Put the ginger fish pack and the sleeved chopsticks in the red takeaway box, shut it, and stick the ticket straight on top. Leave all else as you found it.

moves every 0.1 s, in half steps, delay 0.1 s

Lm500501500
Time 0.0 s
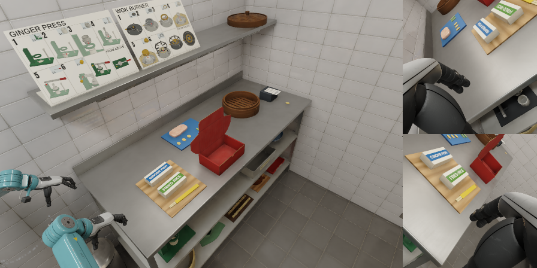C539 R403697357500600500560500580096t515488623i521606624m504606625e431668281 L329705408500600500440500420096t515512623i521394624m504394625e248689389

R501500498506498502500t500506501i500494501m500494500 L501502506t500496501i500505501m500505500
R503498495519496504500t500511501i500489501m500488500 L499504516
R508496491539490507500t500511501i500488501m500488500 L498506530t500496501i500506501m500505500
R512496486556484510500t500512500i500489500m500488500 L498510545t500495501i500502501m500501500
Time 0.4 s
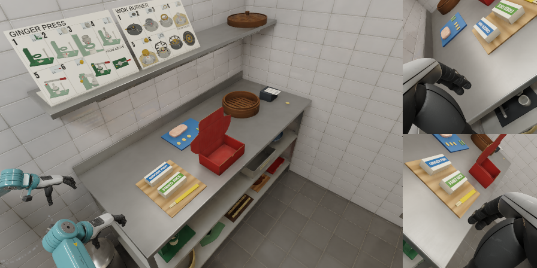C539 R403697357498600509559493581086t515496624i521596626m504597625e431668277 L329706411500600500440500420095t515508624i521399625m504398625e248688389

R515494481568478508500t500512500i500489500m500488500 L499514555t500487502i500507501m500503500
R515492481570472500500t500512500i500489500m500488500 L498514559500498500500t500497501i500501500m500501500
R514490483567464488500t500512500i500489500m500488500 L498514559t500492501i500505500m500504500
R511490484562456477500t500511500i500489500m500488500 L498514559t500505499i500496499m500501500
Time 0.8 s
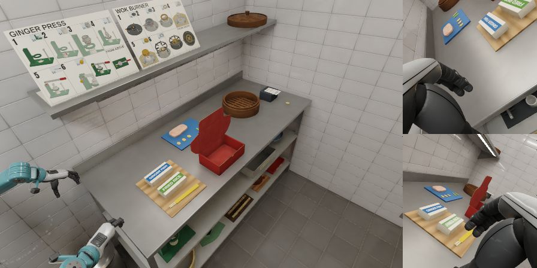C539 R406695356491585552545457578057t515511624i521582626m504582625e431669248 L329708422500600499440499420084t515501626i521404626m504401625e247687390

R510494485555452470500t500510500i500495500m500495500 L498516559t500498500i500501500m500502500
R506498487545452463500t500502500i500494500m500495500 L498514557501498498500t500506498i500497499m500499500
R510500490537452460500t500503500 L499514555
R515500489532450457500i500497499m500498499 L499514558t500504499
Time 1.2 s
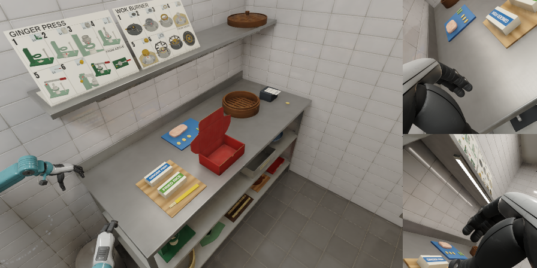C539 R407692354486564576505424565038t515520625i521573626m504573625e424672232 L328711434500600499441500419085t515502625i521403626m504402625e248686391

R518500488532448454500t501510498i500493498m500496499 L498514559
R516496491527444453500t500501500i500499500m500499500 L498516559502498501500
R513492495523442453500i500502501 L498516559
R512488496517440451500 L498516559
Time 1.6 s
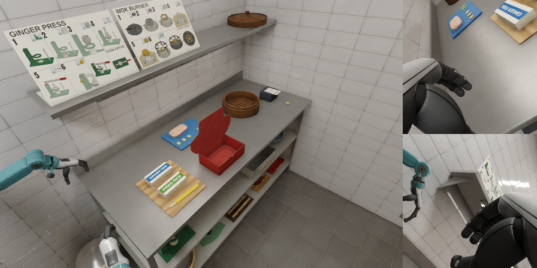C539 R411691352475554580458419541030t516525624i521569625m504570625e416686235 L328715446500600500442500419089t515505624i521402625m504402625e251684393

R511488498512440450500 L498514559
R511488498507438451500 L498514559
R511488498500438454500 L498512552500498500500
R511486498493438457500 L498510538
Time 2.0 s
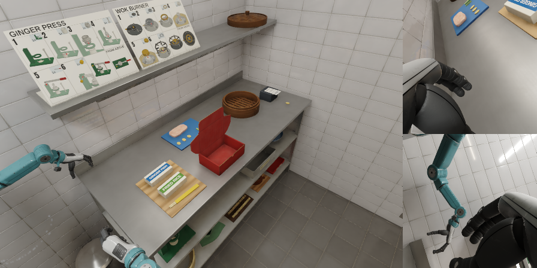C539 R412689351461559571421439508034t515522624i521571626m504571625e424682251 L328718459500600500442499419089t515505624i521402625m504402625e256682396

R510488500492444463500 L499506523
R507490500493458471500
R503494499495474482500
hold
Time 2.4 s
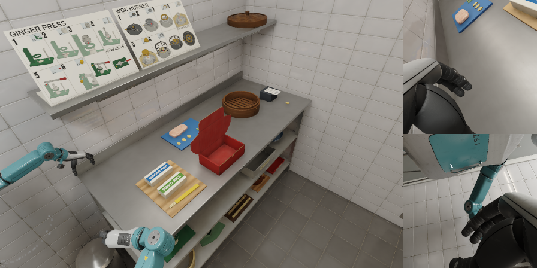C539 R414688350455572553411459480034t515522624i521571626m504571625e430674269 L327719463500600499442499418089t515505624i521402625m504402625e259681397

hold
R500500500498500499500
hold
hold
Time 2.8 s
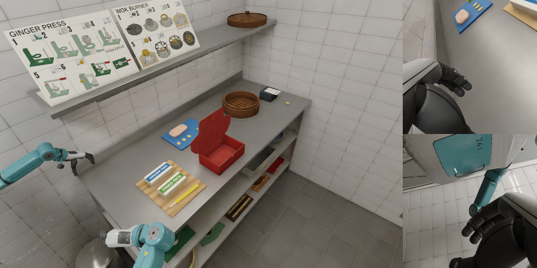C539 R414688350455573551411461478034t515522624i521571626m504571625e430673271 L328719463500600500442500418089t515505624i521402625m504402625e259681397

hold
B501498502
B502493506
B503487511
B504481515
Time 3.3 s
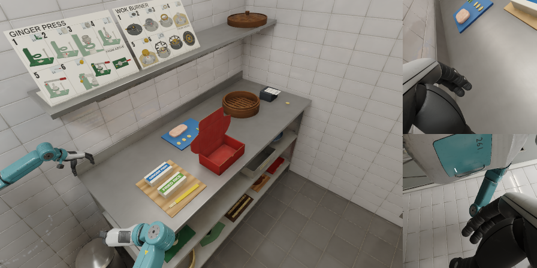C539 R415688350455574550411461477034t515522625i521571626m504571625e432672272 L327719463500600500443500418089t515505624i521402625m504402625e259681396

B505475519
B507470524
B509465528
L502500501 B510460532
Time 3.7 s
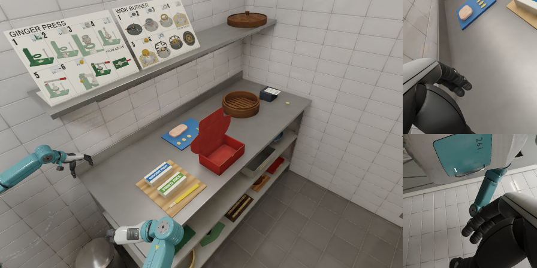C539 R421688352452574548412461472034t515522624i521571626m504571625e443672275 L327719459500600500448500415089t515505624i521402625m504402625e263681389

B511456536
B512452539
B514448542
B515444545
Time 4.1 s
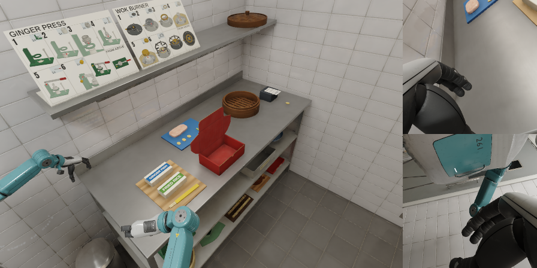C539 R432688356447574542416461463034t515522624i521571626m504571625e462672282 L327719453500600500457500410089t515505624i521402625m504402625e271681376

B516441548
B516438551
B517436553
R500500500 B518434554
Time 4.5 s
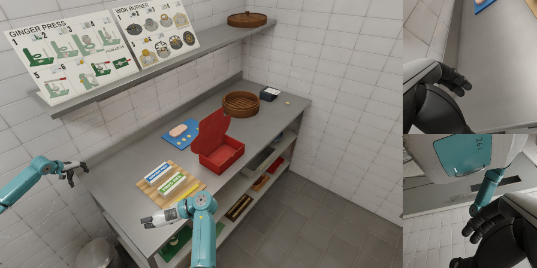C539 R447688364441574534422461451034t515522624i521571626m504571625e487672295 L329719444500600500471500404089t515505624i521402625m504402625e284681360

B519432556
B519431557
B519430557
B519430557
